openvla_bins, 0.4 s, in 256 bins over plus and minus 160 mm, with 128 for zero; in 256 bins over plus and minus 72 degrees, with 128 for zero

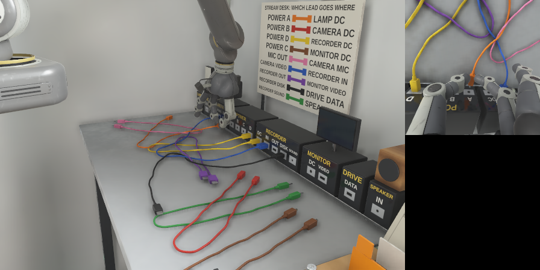R 57 -46 1177, -5 88 48, -52 -43 74, 7, tips 0 -17 175, 30 95 176, 0 13 177, -30 95 176. Base. Camera 1267, 0 -94 -34

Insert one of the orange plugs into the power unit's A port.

130 129 129 128 128 128 0 128 128 128 128 128 128 128 128 128 128 128 128 128 128 128
